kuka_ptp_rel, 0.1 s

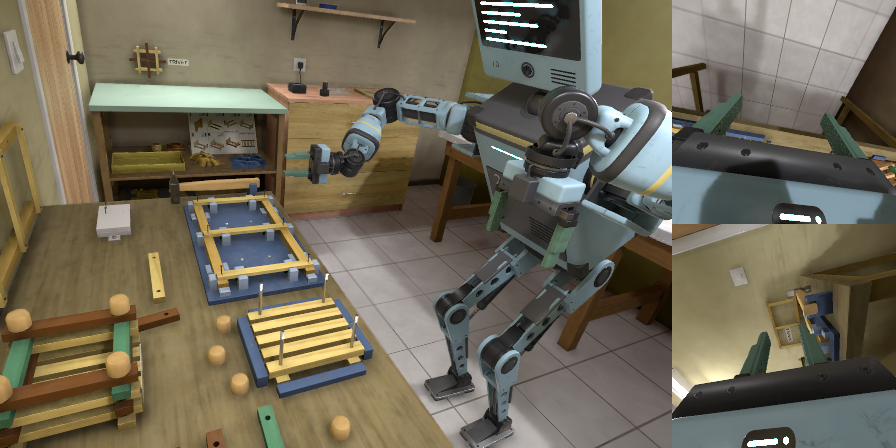R joints 125 65 -120 109 -33 -53 35, 660 -368 96, 100 -1 1, 1 -1 -100, 41. L joints 145 57 -90 100 105 -106 45, 500 329 209, 0 0 -100, 0 100 0, 110. Torso joints 315. Base. Camera 1048 727 505, -41 -79 -45, -91 41 11

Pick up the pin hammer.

R: PTP_REL {A1 -0.99, A2 -1.08, A3 0.30, A4 -1.76, A5 -0.68, A6 0.17, A7 1.06}
